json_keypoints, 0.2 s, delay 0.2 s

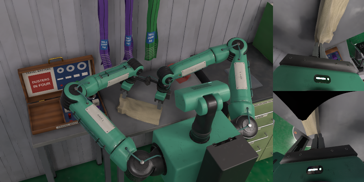R 435 -33 71, -4 9 -100, 72 -69 -9, 2. L 574 110 75, 8 21 -97, -71 70 9, 2. Base. Camera -528 554 1282, 65 -30 -70, -40 -92 3
{"right": {"points": [439.7, -43.5, 190.0, 426.8, -25.4, 71.6, 442.8, -40.9, 69.6]}, "left": {"points": [563.9, 84.9, 191.7, 566.0, 118.0, 75.8, 581.8, 102.2, 73.8]}, "base": [0.0, 0.0, 0.000]}

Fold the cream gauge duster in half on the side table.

{"right": {"points": [467.1, -76.1, 164.8, 451.8, -51.0, 48.0, 465.9, -64.8, 44.9]}, "left": {"points": [593.0, 50.8, 163.7, 592.8, 90.6, 50.0, 606.8, 76.6, 46.9]}, "base": [0.0, 0.2, 0.000]}
